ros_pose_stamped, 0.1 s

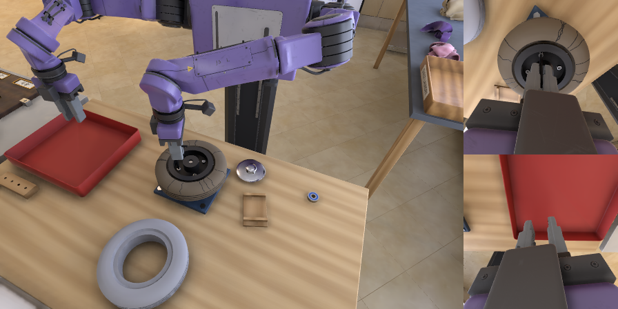R 431 -420 172, 0 0 -100, 0 -100 0, 25. L 475 -106 142, 0 0 -100, -97 -24 0, 8. Base. Camera 898 123 637, -67 -13 -73, -22 98 2
right_pose: {position: {x: 0.4312, y: -0.4199, z: 0.1715}, orientation: {x: 1.000, y: 0.002, z: -0.001, w: 0.000}}
right_gripper: {position: 0.0245}
left_pose: {position: {x: 0.4749, y: -0.1057, z: 0.1419}, orientation: {x: 0.788, y: -0.615, z: 0.000, w: 0.002}}
left_gripper: {position: 0.0081}
base: {forward: 0.0000, left: 0.0000, turn_left: 0.000}

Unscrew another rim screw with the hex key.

right_pose: {position: {x: 0.4311, y: -0.4199, z: 0.1716}, orientation: {x: 1.000, y: 0.002, z: -0.001, w: 0.000}}
left_pose: {position: {x: 0.4722, y: -0.1075, z: 0.1427}, orientation: {x: 0.954, y: -0.300, z: 0.001, w: 0.002}}
left_gripper: {position: 0.0000}
base: {forward: -0.0001, left: 0.0000, turn_left: 0.000}
